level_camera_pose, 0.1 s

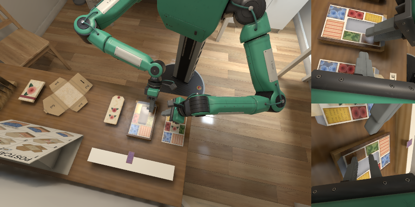R -22 719 295, -13 77 -63, -16 -64 -75, 25. L 41 698 259, -61 78 13, 20 0 98, 0. Base. Camera 781, 0 91 41, 100 0 0
R494680324487577437484436425025 L510675315439578513520500598000 B500500500

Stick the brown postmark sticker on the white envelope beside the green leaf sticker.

R495681326
